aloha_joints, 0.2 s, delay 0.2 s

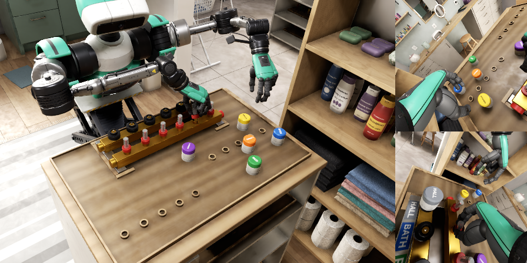R joints 122 21 -88 101 91 -60 24, 479 120 959, 1 0 -100, 49 87 1, 13, tips 17 33 124, 23 57 123, 6 64 126, -10 43 56, -22 41 51. L joints 136 70 -97 98 97 -73 11, 574 307 1023, 0 -1 -100, -94 33 0, 47, tips 15 -16 124, 24 -78 125, 6 -78 125, -10 -40 66, -21 -39 59. Torso joints 132. Base. Camera 1216 -487 1707, -57 49 -66, 60 80 6
[2.379, 1.223, -1.692, 1.717, 1.699, -1.273, 0.186, 0.49, 0.015, -0.016, 0.124, 0.024, -0.078, 0.125, 0.006, -0.078, 0.125, -0.010, -0.040, 0.066, -0.021, -0.039, 0.059, 2.125, 0.363, -1.530, 1.765, 1.596, -1.049, 0.414, 0.13, 0.017, 0.033, 0.124, 0.023, 0.057, 0.123, 0.006, 0.064, 0.126, -0.010, 0.043, 0.056, -0.022, 0.041, 0.051, 0.132, 0.000, 0.000, 0.000]

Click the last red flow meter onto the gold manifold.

[2.378, 1.218, -1.693, 1.711, 1.699, -1.273, 0.184, 0.50, 0.016, -0.015, 0.124, 0.024, -0.079, 0.125, 0.006, -0.078, 0.125, -0.010, -0.040, 0.066, -0.021, -0.039, 0.060, 2.112, 0.366, -1.540, 1.766, 1.586, -1.042, 0.412, 0.00, 0.015, 0.051, 0.117, 0.023, 0.054, 0.122, 0.006, 0.048, 0.119, -0.010, 0.043, 0.056, -0.021, 0.041, 0.051, 0.132, 0.000, 0.000, 0.000]
